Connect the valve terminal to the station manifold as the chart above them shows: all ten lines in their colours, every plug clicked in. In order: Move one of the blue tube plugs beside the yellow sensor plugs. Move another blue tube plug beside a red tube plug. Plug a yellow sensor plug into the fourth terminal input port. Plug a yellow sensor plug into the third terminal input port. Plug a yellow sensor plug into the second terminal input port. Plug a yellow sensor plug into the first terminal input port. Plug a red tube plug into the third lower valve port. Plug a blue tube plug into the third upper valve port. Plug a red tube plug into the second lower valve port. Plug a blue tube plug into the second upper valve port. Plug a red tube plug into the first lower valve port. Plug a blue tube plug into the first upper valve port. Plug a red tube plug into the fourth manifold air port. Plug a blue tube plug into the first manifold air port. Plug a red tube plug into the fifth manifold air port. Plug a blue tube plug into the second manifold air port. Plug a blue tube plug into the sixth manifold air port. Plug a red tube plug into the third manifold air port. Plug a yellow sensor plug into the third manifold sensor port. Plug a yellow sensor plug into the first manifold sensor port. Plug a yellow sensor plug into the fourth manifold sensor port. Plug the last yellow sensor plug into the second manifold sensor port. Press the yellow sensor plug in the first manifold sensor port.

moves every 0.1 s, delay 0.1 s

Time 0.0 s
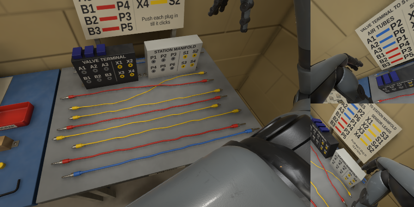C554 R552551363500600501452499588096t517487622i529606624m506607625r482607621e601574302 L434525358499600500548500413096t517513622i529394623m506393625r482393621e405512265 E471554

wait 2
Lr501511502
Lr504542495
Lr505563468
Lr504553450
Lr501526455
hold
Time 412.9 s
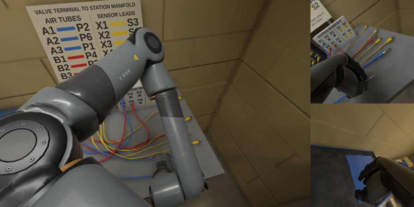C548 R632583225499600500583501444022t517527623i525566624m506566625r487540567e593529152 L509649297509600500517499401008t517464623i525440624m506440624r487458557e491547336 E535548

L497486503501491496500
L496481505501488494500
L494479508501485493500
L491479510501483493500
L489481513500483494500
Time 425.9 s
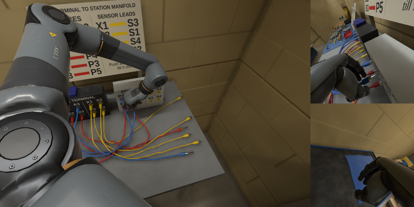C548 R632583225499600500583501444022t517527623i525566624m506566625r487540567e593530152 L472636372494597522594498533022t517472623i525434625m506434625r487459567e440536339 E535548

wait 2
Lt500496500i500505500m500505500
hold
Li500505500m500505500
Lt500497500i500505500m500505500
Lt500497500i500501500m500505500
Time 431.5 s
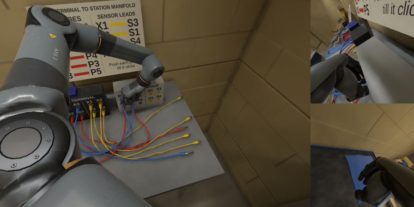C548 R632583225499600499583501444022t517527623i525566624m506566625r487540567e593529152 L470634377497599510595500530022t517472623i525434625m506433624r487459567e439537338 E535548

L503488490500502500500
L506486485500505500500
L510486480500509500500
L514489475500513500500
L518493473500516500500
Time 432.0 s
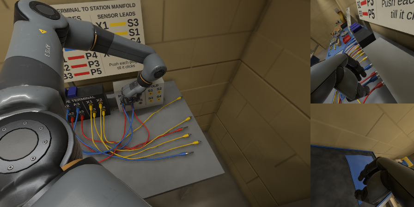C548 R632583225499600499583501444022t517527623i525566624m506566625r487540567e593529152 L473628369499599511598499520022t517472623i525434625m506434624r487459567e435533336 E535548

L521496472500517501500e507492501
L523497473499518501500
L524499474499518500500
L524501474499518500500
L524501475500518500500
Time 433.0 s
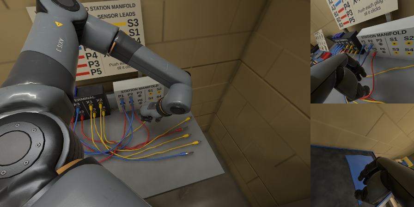C548 R632583225499600499583501444022t517527623i525566624m506566625r487540567e593529152 L499628341504600509589500454022t517472623i525434625m506434624r487459567e453531340 E535548

L526506477500518500500
L526507477500518500500
L526509477499518500500
L526510477499518500500
L526512479500519499500
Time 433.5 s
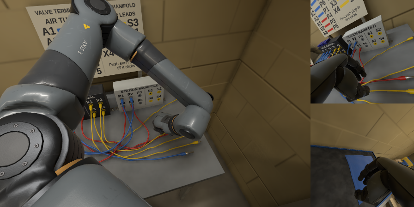C548 R632583225499600499583501444022t517527623i525566624m506566625r487540567e593529152 L513632329506600506568500427022t517472623i525434625m506434624r487459567e469533340 E535548

L525514479500519499500
L523517480500518500500
L522521482499518500500
L519524485499518500500
L514525489500517499500
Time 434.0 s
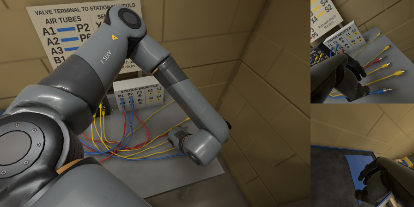C548 R632583225499600500583501444022t517527623i525566624m506566625r487540567e593530152 L526641318508600503539500408022t517472623i525434625m506434624r487459567e484540338 E535548

L509522492500514499500
L505517495500510500500
L502510498500506500500
L501504499
hold
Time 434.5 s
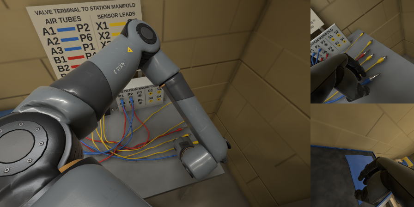C548 R632583225499600500583501444022t517527623i525566624m506566625r487540567e593529152 L530650315508600501520500402022t517472623i525434625m506434624r487459567e488544337 E535548

hold
L500501503
L501503505
L501506508500499500500
L501508510
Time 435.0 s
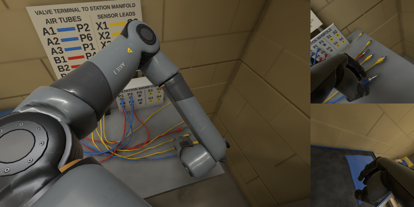C548 R632583225499600500583501444022t517527623i525566624m506566625r487540567e593530152 L530652317508600502521500402022t517472623i525434625m506434624r487459567e488545337 E535548

L500509508500499500500
L500510505
L500511502
L501510500
L500508500
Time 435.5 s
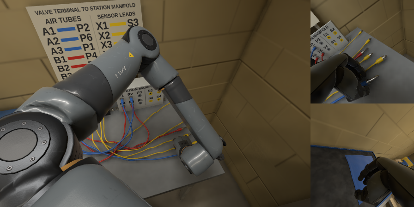C548 R632583225499600500583501444022t517527623i525566624m506566625r487540567e593529152 L531657319508600502522500402022t517472623i525434625m506434624r487459567e488548337 E535548

L500505500
hold
hold
L500504499t500498500i500503500m500501501
L500505499t500496500i500504500m500503501
L500505498i500504500
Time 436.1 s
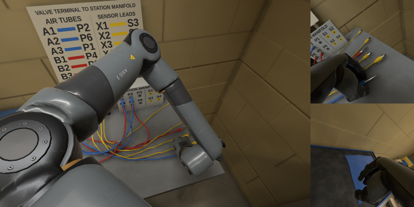C548 R632583225499600500583501444022t517527623i525566624m506566625r487540567e593529152 L531658320508600502522501402021t517472623i525435625m506435623r487459567e489549337 E535548

Lt500495500i500505500
Lt500495500i500505500m500503501
Lt500495500i500505500m500503501
Lt500494500i500505500m500503501
Lt500493500m500504501
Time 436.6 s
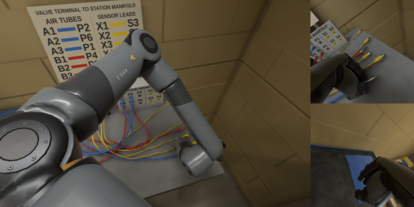C548 R632583225499600500583501444022t517527623i525566624m506566625r487540567e593530152 L531658320508600502522500402013t517469624i525441625m506439624r487459567e489549337 E535548

Lt500498500i500500499
Lt500495498i500502499m500499500
Lt501487496i499506498m500502499r500500498
Lt502478493i499511497m500506497r500500497
Lt503474490i499513495m500509496
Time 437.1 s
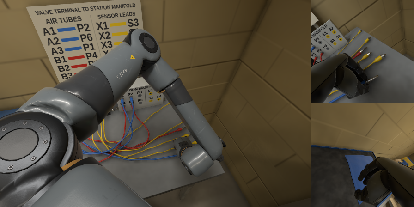C548 R632583225499600500583501444022t517527623i525566624m506566625r487540567e593530152 L531658319509600502522500402010t517468624i524443625m506440624r487459566e489549337 E535548

L499505500r500500497
L499501501r500500497
L499496502t503476491
L499489502r500500497
L500483500
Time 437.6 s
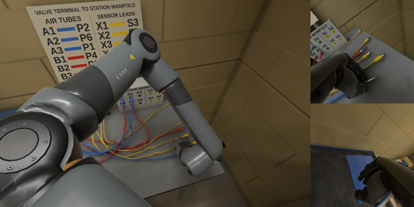C548 R632583225499600499583501444022t517527623i525566624m506566625r487540567e593529152 L531657319508600502522500402008t516466624i524443625m506441623r487459562e488547336 E535548

L499484500
L499489500r500499497
L500495500
hold
L500500501
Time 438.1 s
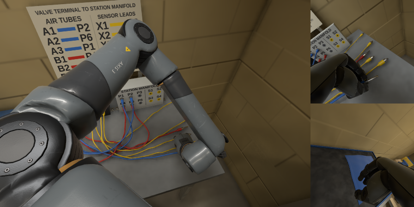C548 R632583225499600500583501444022t517527623i525566624m506566625r487540567e593529152 L531651319508600502522500402008t516466624i524443625m506441623r487458558e487544337 E535548

Lr500499499
L499499500
L499496501500498499500
L498493501501494498500
L496487503501490497500
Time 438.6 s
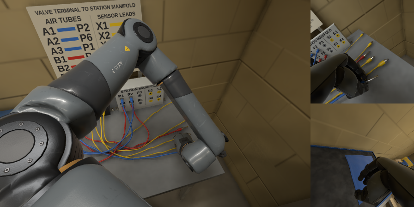C548 R632583225499600500583501444022t517527623i525566624m506566625r487540567e593530152 L530650320509600502524500403008t516466624i524443625m506441623r486457557e486543338 E535548

L493483504501487496500
L489482507501484495500
L486483510501483495500
L483485512501482496500
L482487513501482497500
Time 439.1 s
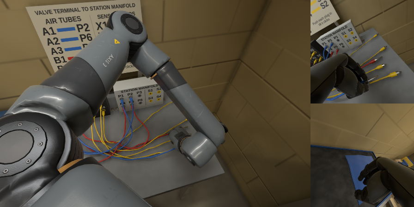C548 R632583225499600500583501444022t517527623i525566624m506566625r487540567e593530152 L525641324516598508550499413008t516466624i524443625m506441623r486457557e477539340 E535548

L481490515501482497500
L480492516500482498500
L479494516500482499500
L480496516500481499500
L480497516500481499500
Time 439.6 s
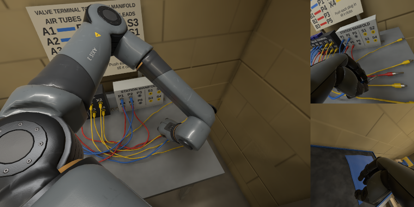C548 R632583225499600500583501444022t517527623i525566624m506566625r487540567e593529152 L515636332517597514576496435008t516466624i524443625m506441623r486457557e466537341 E535548

L480498517499482500500
L480500517499482500500e483497500
L480502517499482501500
L481503517498482501500
L481504518498482502500t504477492i499513495
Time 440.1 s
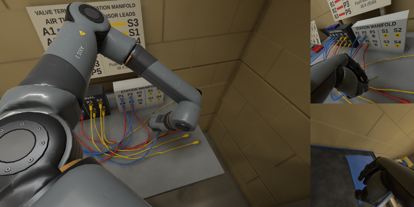C548 R632583225499600500583501444022t517527623i525566624m506566625r487540567e593530152 L504636341511598518593496464008t516466624i524443625m506441623r486457557e456537342 E535548

L482505518497482503500
L483506517496483504500
L484508517496483504500
L485510517496483504500
L485511517496483504500
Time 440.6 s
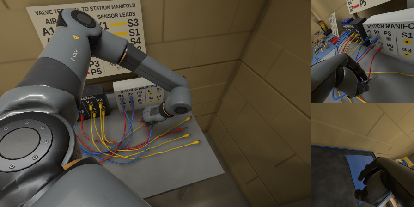C548 R632583225499600500583501444022t517527623i525566624m506566625r487540567e593529152 L494640350500599514600500497008t517466624i524443625m506441623r486457557e453541342 E535548

L486512517496483503500
L488514516497483503500
L489514514498485502500
L492511510498489501500
L495507507499492501500
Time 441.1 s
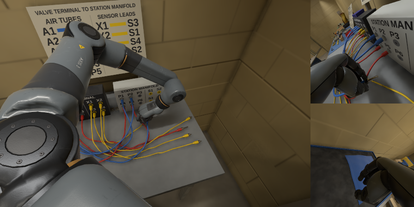C548 R632583225499600500583501444022t517527623i525566624m506566625r487540567e593529152 L488646358492599507597506525008t517466624i524443625m506441623r486457557e453547342 E535548

hold
hold
hold
hold
L498500504
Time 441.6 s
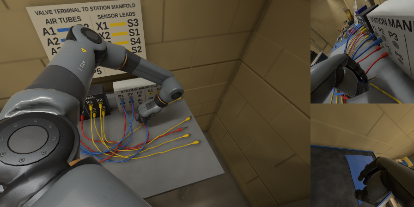C548 R632583225499600500583501444022t517527623i525566624m506566625r487540567e593530152 L486648360491599506595507531008t517466624i524443625m506441623r486457557e453549342 E535548

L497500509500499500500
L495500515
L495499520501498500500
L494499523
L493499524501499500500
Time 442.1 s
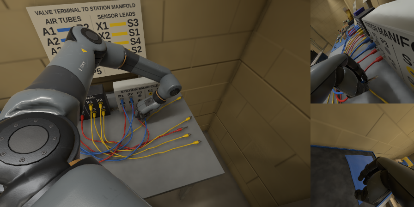C548 R632583225499600500583501444022t517527623i525566624m506566625r487540567e593529152 L484648366490599506594507533008t517466624i524443625m506441623r486457557e453549342 E535548

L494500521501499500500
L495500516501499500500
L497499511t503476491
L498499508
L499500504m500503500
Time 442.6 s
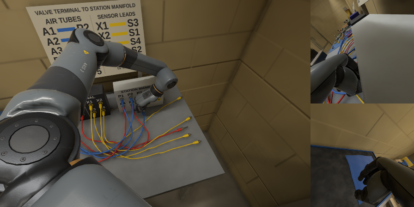C548 R632583225499600500583501444022t517527623i525566624m506566625r487540567e593529152 L482648376490599507593507535000t517456621i524447623m506446621r486457557e454550342 E535548

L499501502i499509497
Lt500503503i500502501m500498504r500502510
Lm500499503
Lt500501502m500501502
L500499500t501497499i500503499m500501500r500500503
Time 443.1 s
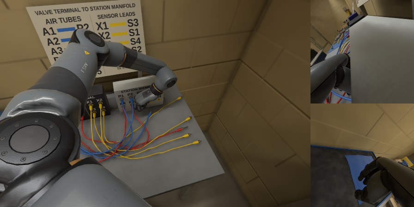C548 R632583225499600500583501444022t517527623i525566624m506566625r487540567e593529152 L481648377490599507593507535000t516459624i524447625m506446624r487460565e454551342 E535548

Lt502488496i499507498m500505498r500500499
Lt501491497i500506498m500503498r500500497
Lt501496499i500503499m500501500
Lr500500497
L501500499500502500500t501500499i500500499m500497500r500500499
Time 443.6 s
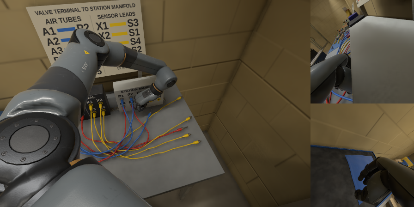C548 R632583225499600500583501444022t517527623i525566624m506566625r487540567e593529152 L481648377490599507593507535000t516458623i524448625m506448624r487459564e454551342 E535548

L504501498500505499500t501507500i501492501m500492500r500500502
L507501497500510499500t501513500i501488500m500488500r500500504
L510502496500514499500t500513501i501488500m500489501
L512502495500517498500
L513503494500518497500
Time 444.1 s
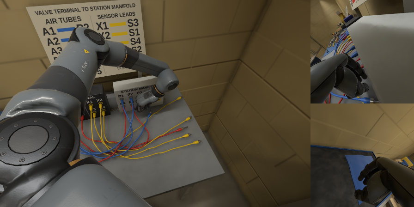C548 R632583225499600500583501444022t517527623i525566624m506566625r487540567e593529152 L485648376493599508598505519017t517470624i525436625m506436624r487459566e455549342 E535548

L513503494500519498500t500502500
L513502495500519498500
L513502495500518498500
L512502495499516498500
L509502496499513498500
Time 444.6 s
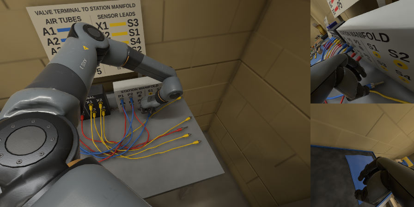C548 R632583225499600500583501444022t517527623i525566624m506566625r487540567e593529152 L492650373500600509599501484022t517472624i525434625m506434625r487459567e455547342 E535548

L506501498500509499500
L503501499500505499500
hold
L500500499500500500500
hold
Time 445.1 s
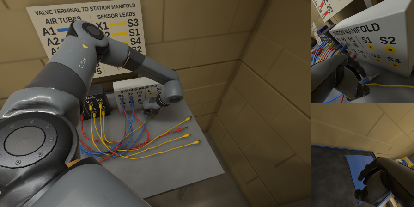C548 R632583225499600500583501444022t517527623i525566624m506566625r487540567e593529152 L495651372503600508596499473022t517472624i525434625m506434625r487459567e455546342 E535548

L500500500
L499501502499499500500
L497503503496498501500
L495505504493497502500
L493508506492497503500
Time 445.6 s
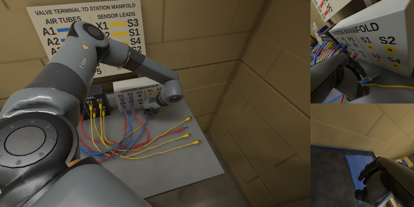C548 R632583225499600500583501444022t517527623i525566624m506566625r487540567e593530152 L494651372501600504597500475022t517473624i525434625m506434625r487459567e456547342 E535548

L494510505493497502500
L496510503495498501500
L498510501497499501500
L499510500
L500508500
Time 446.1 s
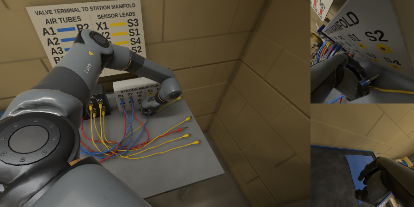C548 R632583225499600500583501444022t517527623i525566624m506566625r487540567e593529152 L491657374498600494598501478022t517473624i525434625m506434625r487459567e458552342 E535548

L500505500
L500504500
L500504500
hold
hold
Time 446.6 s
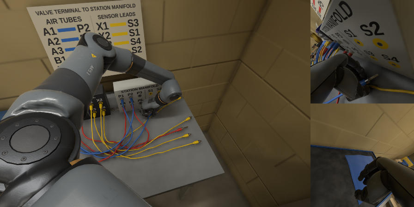C548 R632583225499600500583501444022t517527623i525566624m506566625r487540567e593530152 L491658374498600495598501479022t517472624i525434625m506434625r487459567e458553343 E535548

Lt500497500i500501500m500502500
L499504500t500494500i500505500m500505500
Lm500505500
Lt500493500i499506500m500505500
Lt500494500i499506500m500505500
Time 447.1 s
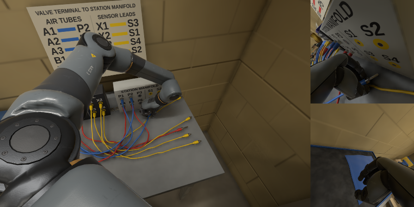C548 R632583225499600500583501444022t517527623i525566624m506566625r487540567e593530152 L491658374498600495598501479015t516469624i525436625m506439625r487459567e458553343 E535548

Lt500494500i499507500m500501500
Lt501499499i499508499
Li499510499
Lt501491498i499507498m500505498
Lt502482495i499510496m500509497r500500498
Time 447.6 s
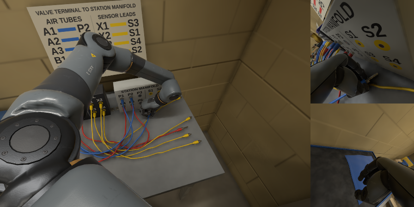C548 R632583225499600500583501444022t517527623i525566624m506566625r487540567e593530152 L491657375497600495598502479012t517468624i525440627m506439625r487459567e458553343 E535548

Lt503474491i499514494m500512495r500500497
L502504499t503474490i499515494m500512494
L502501499r500500497
L501496499r500500497
L500489500
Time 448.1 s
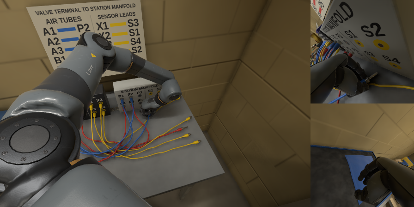C548 R632583225499600500583501444022t517527623i525566624m506566625r487540567e593530152 L491657374498600495598501478008t516465624i525440626m506441625r487459563e458552342 E535548

L500484500r500500497
L500485500
L500489500
L500495500r500499497
hold
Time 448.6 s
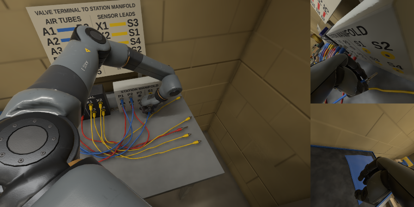C548 R632583225499600500583501444022t517527623i525566624m506566625r487540567e593530152 L491651374498600495598500478008t516465624i525440625m506441625r487459559e456549342 E535548

hold
hold
L500498497501498500500r500499499
L501497494501495500500
L502495490502491501500
